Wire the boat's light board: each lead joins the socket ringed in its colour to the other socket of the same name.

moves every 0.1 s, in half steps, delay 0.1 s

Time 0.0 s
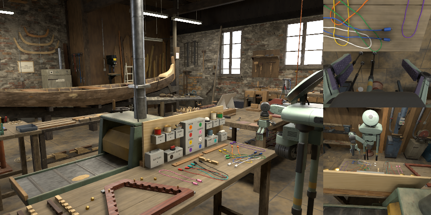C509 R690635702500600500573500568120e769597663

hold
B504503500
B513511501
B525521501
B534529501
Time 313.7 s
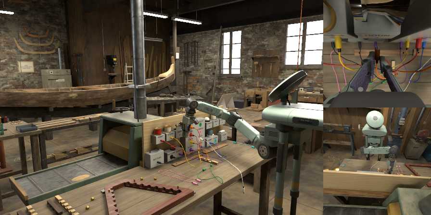C509 R541621689484597518573500568013e632595700

hold
hold
hold
hold
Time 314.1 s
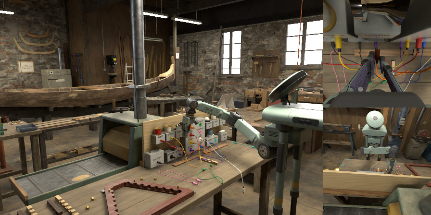C509 R541621689484597518573500568013e632595700

hold
hold
hold
hold
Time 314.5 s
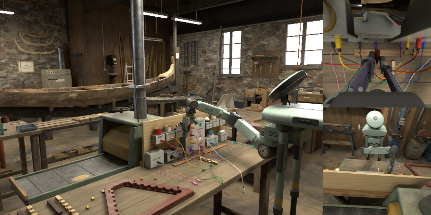C509 R541621689484597518573500568013e632595700

hold
R498500504500498500500
R494500508499496498500
R489500515497494500500
R486500517498494501500
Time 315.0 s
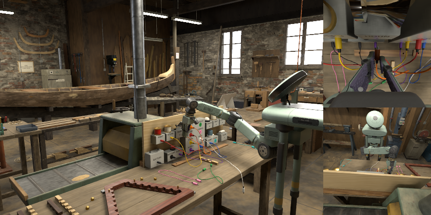C509 R540621690484597517572500570013e631596700

R487500516500494500500
R488500513
R488500510
R488500513501500502500
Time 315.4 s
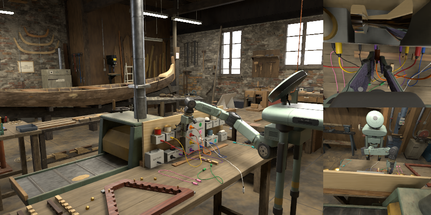C509 R537621693484597516569500572013e629597699

R486502515504500505500
R486504517507500508500
R486504517
R486502517
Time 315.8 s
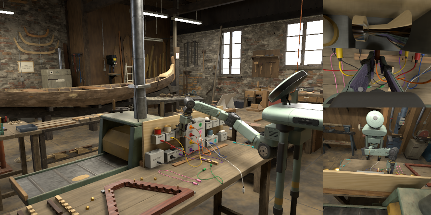C509 R536621695482597517569500572013e628597699

hold
hold
R495502507501502502500
R501502502499502498500
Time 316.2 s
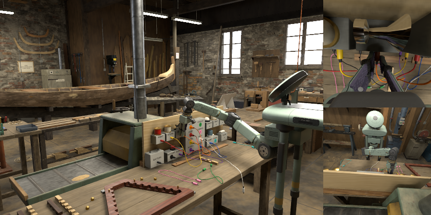C509 R535621695482597517569500572013e628597699

R503500500
R501500502499500498500
hold
hold
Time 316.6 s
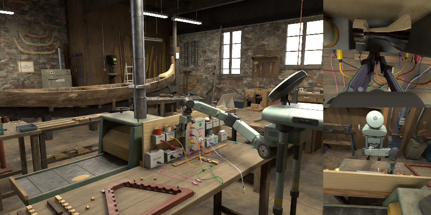C509 R535621695483597516569500572013e627597699

R501502502500500500510
R501502502500500500506
R500500500
hold
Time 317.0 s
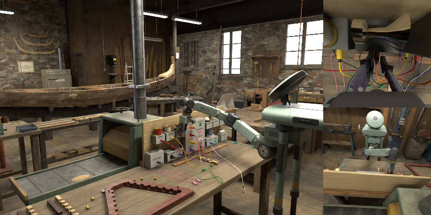C509 R535621696483597516569500572019e628597699

R500496497500500500526
R503482497e502484493
R508466491
R526462472
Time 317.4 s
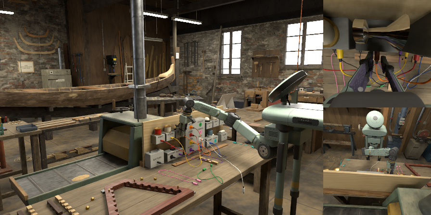C509 R536620695483597516569500572022e628596698

R546472452
R574490433e550488521
R597508422499502498500e566494528
R621526422497510497500e578504533
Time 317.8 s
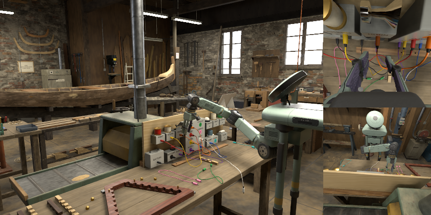C509 R545614686483597516569500572045e634593700

R638542431496520495500e588512535
R641552452492534494500e591516532
R630556473488546492500e589516526
R620560489487552490500e589518521
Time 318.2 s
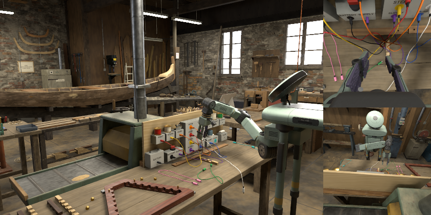C509 R572621672486598517578501562045e652594706

R612562498485556492500e592522515
R609562501483560493500e600526512
R605562502483558493500
R603570503485556495500
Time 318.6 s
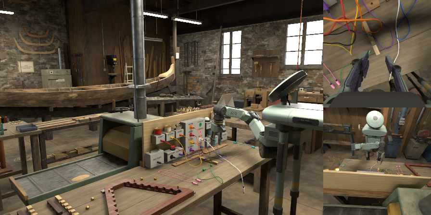C509 R596634671495599511596501527045e672599710

R600580503485556497500
R581580502489544499500
R558578500492532499500
R534558500494518500500
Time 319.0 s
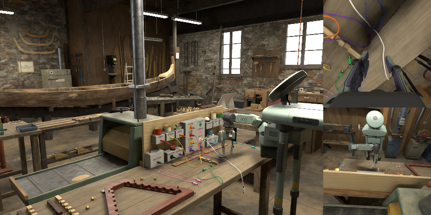C509 R615650671499600502599501489045e695608709

R513532500497508500500
hold
R500504500
hold
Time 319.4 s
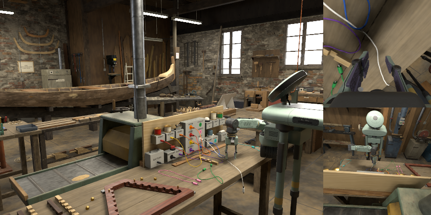C509 R620658671499600499598501481045e701614708

hold
hold
R500514500502494499481
R500528500502488499500
R502540499500484500500
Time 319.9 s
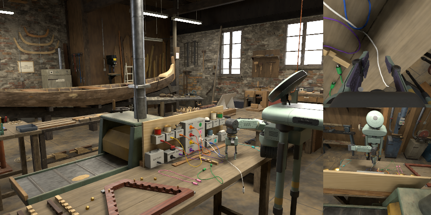C509 R620661671500600500599500485038e701615709

R500542500500486500500
R500534500
R500522500
hold
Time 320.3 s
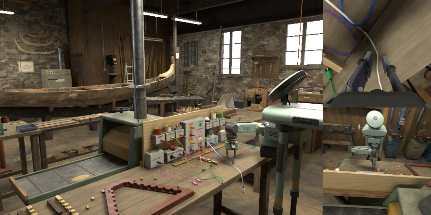C509 R620668671500600500600500491026e701620709

hold
R501502502500500500474
hold
R500502500
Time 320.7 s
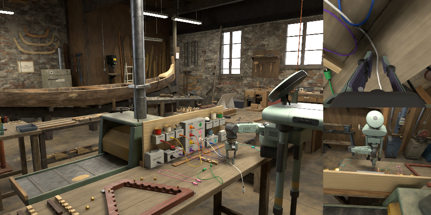C509 R620668671500600500600500491022e701620709

hold
hold
hold
hold
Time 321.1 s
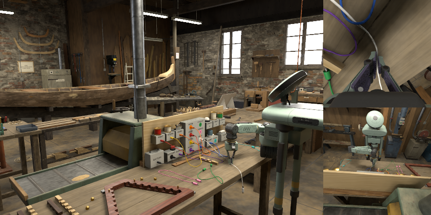C509 R620668671500600500600500491004e701620709

hold
hold
hold
hold
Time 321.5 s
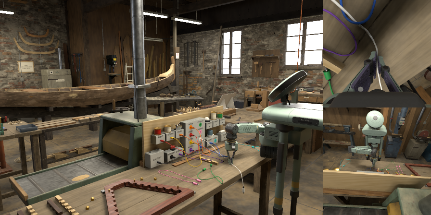C509 R620668671500600500600500491003e701620709

hold
hold
hold
hold
